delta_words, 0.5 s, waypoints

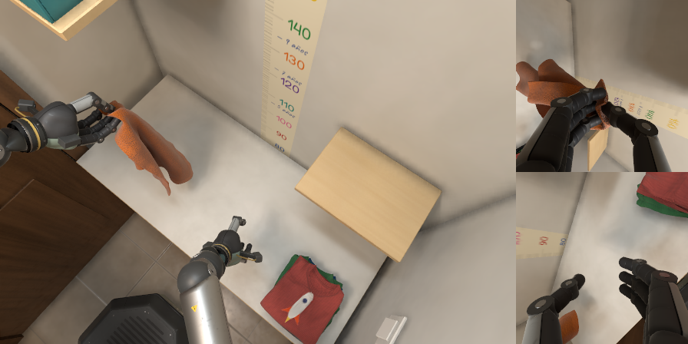R -40 942 165, 29 84 46, -5 50 -87, 50, tips 0 -35 145, 23 33 147, 0 33 147, -23 33 147. L -314 614 367, 51 59 63, 37 -81 46, 3, tips 0 8 142, 23 -4 144, 0 -13 147, -23 -5 145. Base. Camera 1176, 1 94 35, 100 -1 0

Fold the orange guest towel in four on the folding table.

R right 0 open 1t500499500i500500500m500500500r500500500 L right 0 close 3t500491496i500501500m500511496r500503499 B500500500
